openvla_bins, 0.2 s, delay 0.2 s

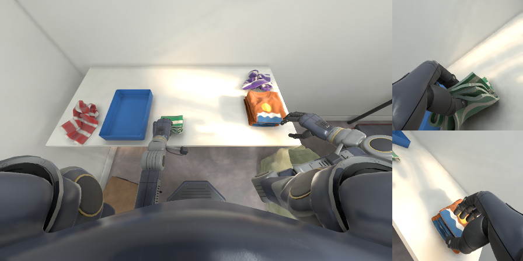R 391 -7 557, -19 15 97, -46 -89 5, 44, tips 15 17 124, 21 76 126, 4 77 126, -13 77 122, -27 79 109. L -130 -17 650, 0 -4 100, 0 100 4, 7, tips 16 -31 126, 23 -52 126, 5 -52 126, -13 -49 123, -28 -48 109. Base. Head 0 62. Camera 666, 0 -47 -88

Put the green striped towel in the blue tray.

128 128 128 128 128 128 118 128 128 128 128 128 128 128 128 128 128 128 128 128 128 128 127 110 118 121 128 128 0 128 128 128 128 128 128 128 128 128 128 128 128 128 128 128 128 128 128 128 128
